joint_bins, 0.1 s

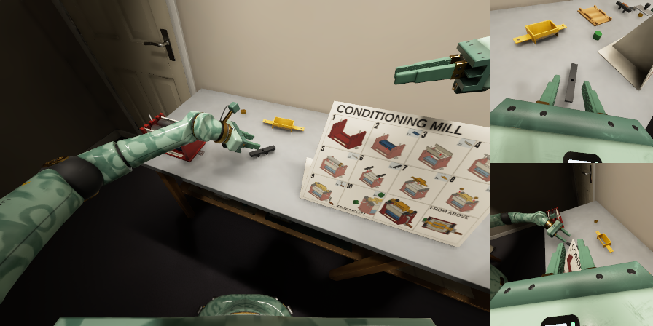R joints 62 74 -24 100 -75 77 -61, 528 -319 348, 46 80 -38, 87 -50 0, 24. L joints 76 24 -76 81 -106 42 -33, 620 -31 80, 32 -75 -57, -92 -39 -1, 42. Torso joints 256. Base. Head 0 50. Camera 178 0 485, 64 0 -77, 0 -100 0

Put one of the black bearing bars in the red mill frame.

128 128 128 128 128 128 128 57 127 126 128 126 127 127 128 98 128 128 128 128 128 128
